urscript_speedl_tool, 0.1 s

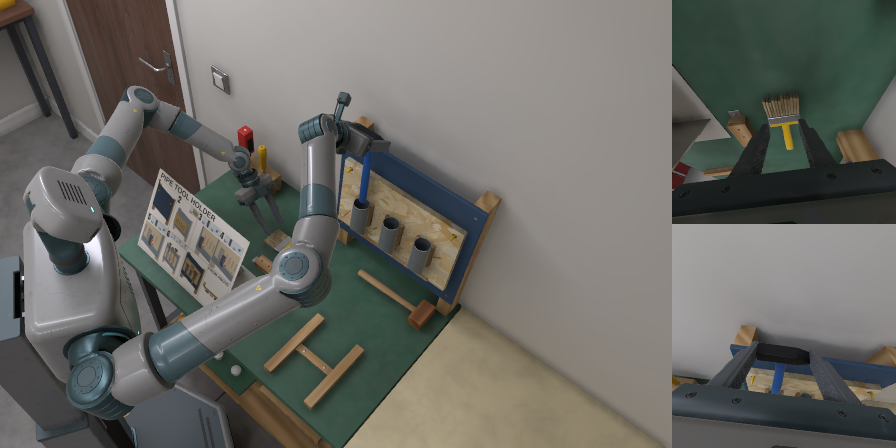R 147 1003 1108, 53 57 62, 76 0 -65, 86. L -127 1525 1223, 42 83 -36, 65 0 76, 50. Base. Camera 2423, 4 78 63, 100 -6 0

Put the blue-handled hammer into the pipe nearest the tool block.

speedl(in_tool([-0.140, 0.000, 0.104, 0.00, 0.00, 0.00]), a=5) # right
rq_move(105) # right
speedl(in_tool([0.000, 0.000, 0.000, 0.00, 0.00, 0.00]), a=5) # left
rq_move(156) # left
set_base([0.000, 0.000, 0.00])
